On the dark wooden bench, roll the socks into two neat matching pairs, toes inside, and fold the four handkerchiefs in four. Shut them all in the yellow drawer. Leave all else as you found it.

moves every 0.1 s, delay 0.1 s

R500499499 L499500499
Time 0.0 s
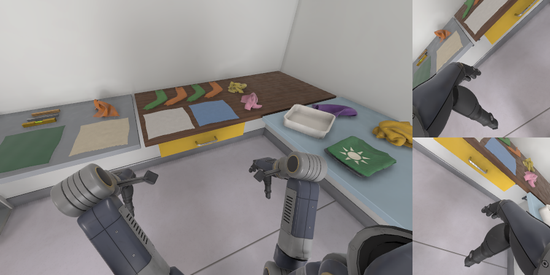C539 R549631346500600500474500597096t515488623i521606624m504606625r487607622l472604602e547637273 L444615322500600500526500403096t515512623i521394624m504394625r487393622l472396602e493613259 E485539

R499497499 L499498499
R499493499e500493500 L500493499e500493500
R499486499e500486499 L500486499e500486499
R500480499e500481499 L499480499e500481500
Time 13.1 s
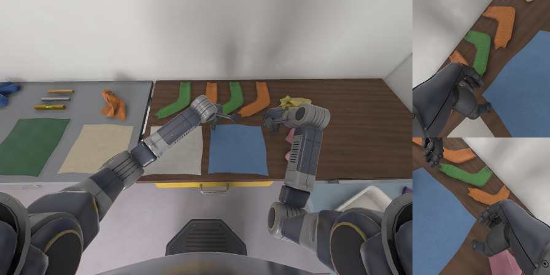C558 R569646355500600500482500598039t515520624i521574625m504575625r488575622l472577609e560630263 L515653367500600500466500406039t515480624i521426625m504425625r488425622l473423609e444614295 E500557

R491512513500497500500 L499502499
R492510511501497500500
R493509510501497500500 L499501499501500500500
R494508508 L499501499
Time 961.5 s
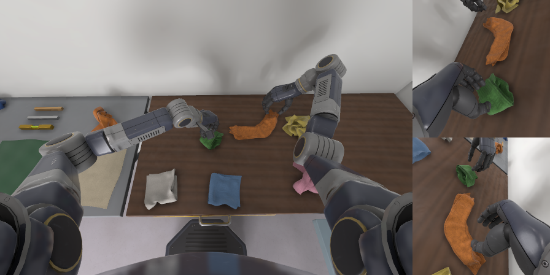C558 R573637369500600500401500512039t515520624i521574625m504574625r488575622l472577609e574601300 L505649350500600500429500430035t515478624i521428626m504428625r488428622l472426609e415595299 E500557

R498499498 L501500499
hold
hold
hold
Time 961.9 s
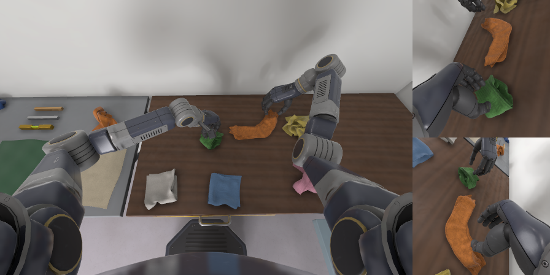C558 R573636368500600500401500512039t515520624i521574625m504574625r488575622l472577609e574601300 L505649351500600499428500430035t515478624i521428626m504428625r488428622l472426609e415595299 E500557

hold
L498499499
hold
hold
L499500499
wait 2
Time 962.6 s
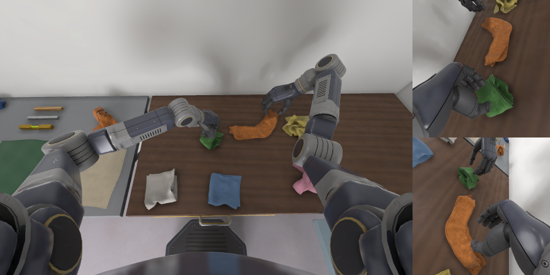C558 R573636368500600500401500512039t515520624i521574625m504574625r488575622l472577609e574601300 L505649351500600499428500431035t515478624i521428626m504428625r488428622l472426609e415595299 E500557

L499501499
L499502499
L500503499
L500504499
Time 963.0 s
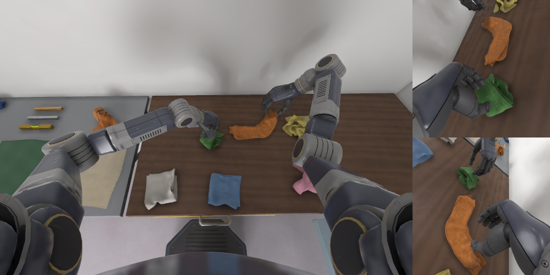C558 R573636368500600500401500512039t515520624i521574625m504574625r488575622l472577609e574601300 L505650351500600499428500430035t515478624i521428626m504428625r488428622l472426609e415596299 E500557

L500506499
L500507499
L500507499501500500500
L500508498
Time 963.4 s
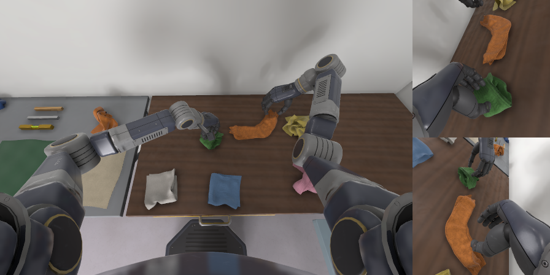C558 R573636368500600500401500512039t515520624i521574625m504574625r488575622l472577609e574601300 L505653351500600500428500431035t515478624i521428626m504428625r488428622l472426609e416597298 E500557

L499508499e501501500
L499508499e501501500
L500508499500499500500e502502500
L500507499
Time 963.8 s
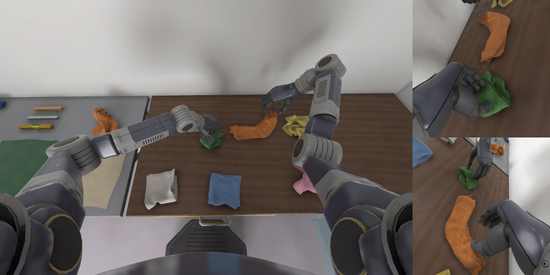C558 R573636368500600500401500512039t515520624i521574625m504574625r488575622l472577609e574601300 L505657351500600500429500430035t515478624i521428626m504428625r488428622l472426609e416598297 E500557

L500505499
L500505499
L500504499
L499503499
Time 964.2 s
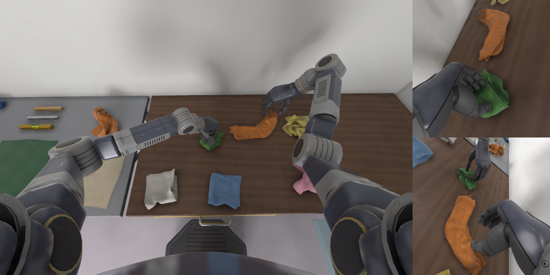C558 R573636368500600500401500512039t515520624i521574625m504574625r488575622l472577609e574601300 L505659351500600500429500430035t515478624i521428626m504429625r488428622l472426609e417599297 E500557

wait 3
Lm500499501
hold
hold
L500501499
L500502499i499500499
hold
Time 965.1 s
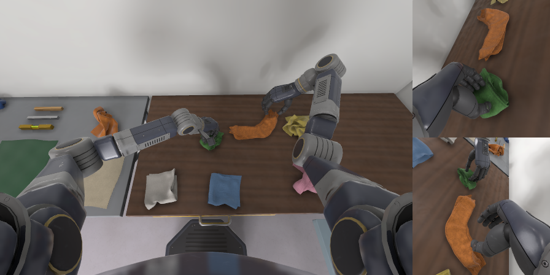C558 R573636368500600500401500512039t515520624i521574625m504574625r488575622l472577609e574601300 L505660351500600500429500430035t515478624i521428626m504428626r488428622l472426609e417599297 E500557

hold
L500502499t501500500
hold
Li501500501m500498500
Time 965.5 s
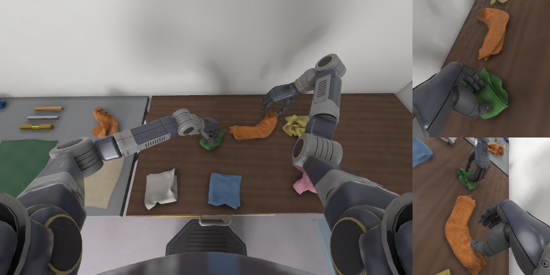C558 R573636368500600500401500512039t515520624i521574625m504574625r488575622l472577609e574601300 L505660351500600500429500430034t515478624i521428625m504429625r488428622l472426609e417600297 E500557

hold
hold
L499502498
hold
Li500499500
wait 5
Lm501499501
hold
Lt500501500
hold
L497501498
L494501497m499499500
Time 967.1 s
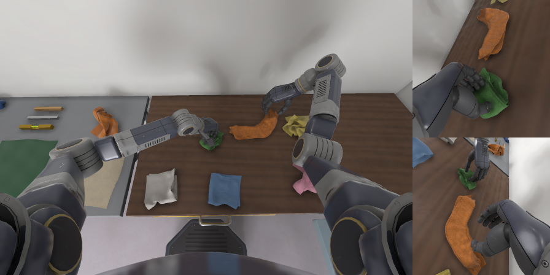C558 R573636368500600500401500512039t515520624i521574625m504574625r488575622l472577609e574601300 L505660351500600501429500430036t515479624i521428625m505428625r488428622l472426609e416600297 E500557

L492502497
L491502497m499500500
L490501497
L489501497
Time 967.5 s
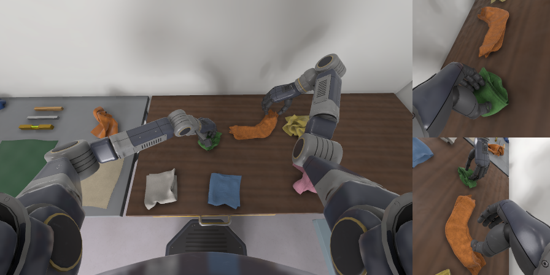C558 R573636368500600500401500512039t515520624i521574625m504574625r488575622l472577609e574601300 L501660350500600501429501430036t515479624i521427625m504427625r488428622l472426609e414600295 E500557

L489502497i499501500
L488502496t500499500m500501500
L487501496
L486501496
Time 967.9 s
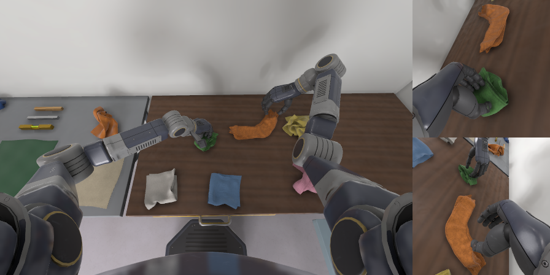C558 R573636368500600500401500512039t515520624i521574625m504574625r488575622l472577609e574601300 L497660349500600501429501430035t515478624i520428625m504428625r488428622l472426609e410600292 E500557

L484501496
L483501496i500501500m500501501
L483502495
L482502495i501502500
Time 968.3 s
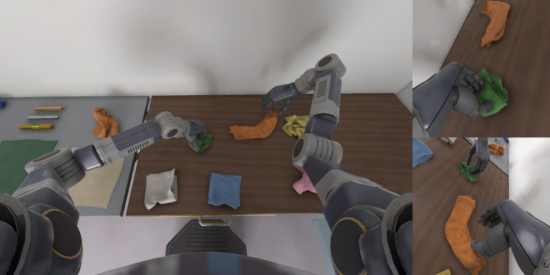C558 R573636368500600500401500512039t515520624i521574625m504574625r488575622l472577609e574601300 L490660348500600501429501430035t515478624i520428625m504428626r488428622l472426609e405600288 E500557

L480502495
L479502495
L479502495
L479502494
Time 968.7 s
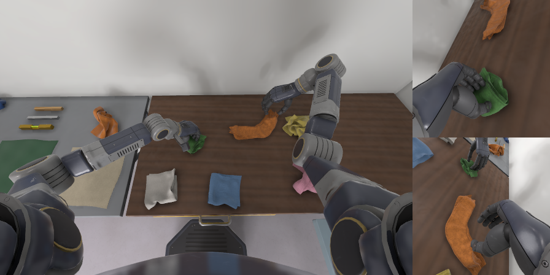C558 R573636368500600500401500512039t515520624i521574625m504574625r488575622l472577609e574601300 L482660346500600501429501430034t515478624i521429625m504428626r488428622l472426609e400600283 E500557

L478502494m500500499
L478502495
L478502495t500501500
L478501494i499500500
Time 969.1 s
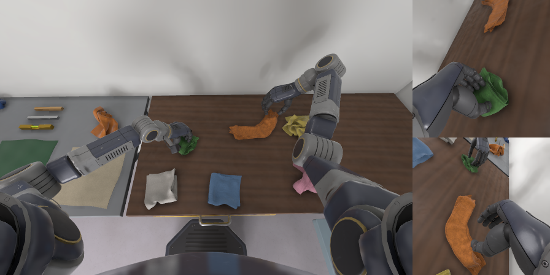C558 R573636368500600500401500512039t515520624i521574625m504574625r488575622l472577609e574601300 L474660344501600501429501430034t515478624i521429625m504428625r488428622l472426609e395598277 E500557

L479501495
L480502495
L481502495m500500501
L481502495
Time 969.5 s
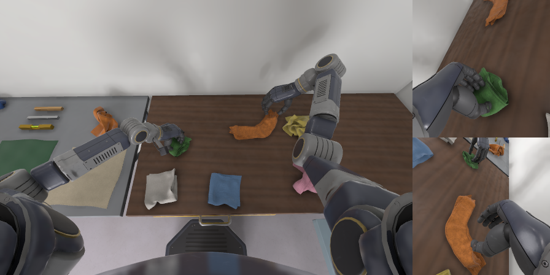C558 R573636368500600500401500512039t515520624i521574625m504574625r488575622l472577609e574601300 L466660343500600501429501430035t515478624i521428625m504428625r488428622l472426609e390596272 E500557

L482502495
L483502495i501500500
L484502496m500501500
L485502496
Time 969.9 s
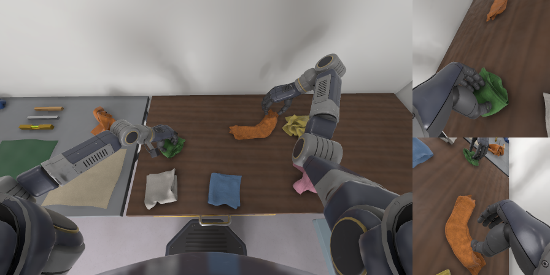C558 R573636368500600500401500512039t515520624i521574625m504574625r488575622l472577609e574601300 L459660341500600501429501430035t515478624i521428626m504428625r488428622l472426609e387595267 E500557

L486502496i500501500
L487502497t500499500
L488502497
L489502497
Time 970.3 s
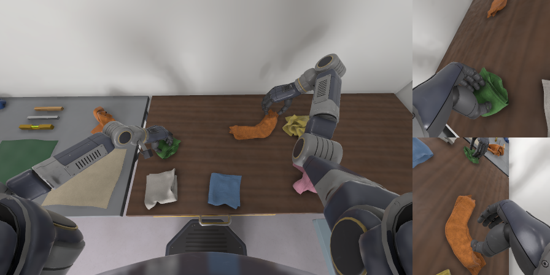C558 R573636368500600500401500512039t515520624i521574625m504574625r488575622l472577609e574601300 L454660340500600501429501430035t515478624i521428625m504428625r488428622l472426609e386594264 E500557

L490501497
L490502497t499500500
L491502497
L492502497t500501500i499501500
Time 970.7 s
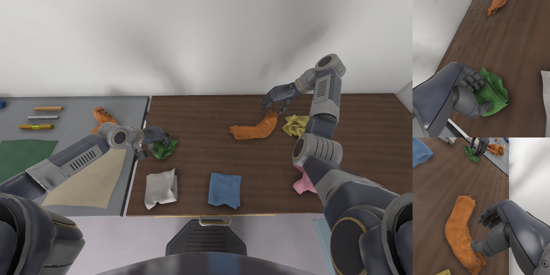C558 R573636368500600500401500512039t515520624i521574625m504574625r488575622l472577609e574601300 L451660340500600501429501430034t515478624i521428626m504428625r488428622l472426609e384593262 E500557

L495502498
hold
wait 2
R498500498 L498500499
R496500497500499500500 L498497499
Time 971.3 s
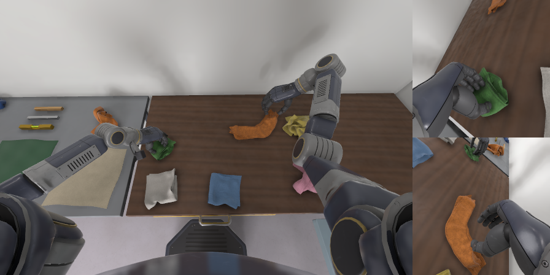C558 R573636368500600500401500512039t515520624i521574625m504574625r488575622l472577609e574601300 L450660339500600501429501430035t515478624i521428626m504428625r488428622l472426609e384592261 E500557

R494501497 L498496499
R494501498500499501500 L499495499
R494501498500499501500 L500493499i501500499m500499500
R494501497 L500492499
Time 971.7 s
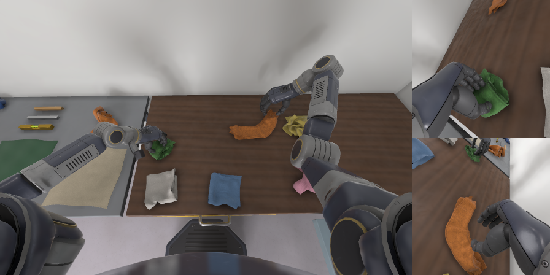C558 R570637368499600500401499510039t515520624i521574625m504574625r488575622l472577609e573602299 L449658339500600500429500430035t515479624i520429625m504429625r488428622l472426609e384591261 E500557

R493502496500499500500 L500491499i500499500
R492503496500498501500 L500490499
R491503496 L500488500
R490503496500499501500 L499487500
